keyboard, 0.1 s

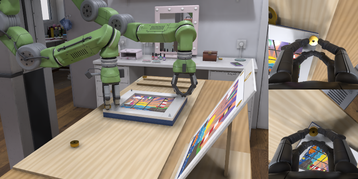R -96 342 947, 0 100 0, -22 0 98, 19, tips 18 -17 146, 18 19 146, -18 5 142, -18 -5 142. L 199 343 1061, 0 100 0, 98 0 -19, 19, tips 19 18 146, 18 -17 146, -18 -5 142, -18 6 142. Base. Camera 400, -1 29 96, 100 3 0

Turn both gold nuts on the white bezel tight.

R> a1 s4 e12 x15 L> a3 w2 e12 x15
